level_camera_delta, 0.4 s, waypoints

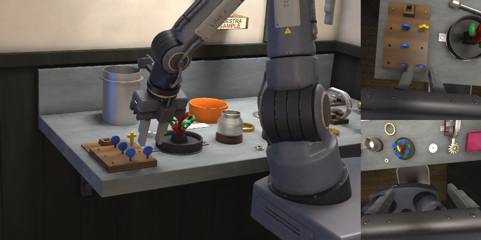R 415 171 1458, 0 100 0, 89 0 46, 110. L -41 433 1253, -16 94 30, 88 0 47, 31. Base. Camera 499, 2 29 96, 100 -6 0

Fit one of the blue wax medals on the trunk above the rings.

R500500500 L498509502500500500500 B500500500
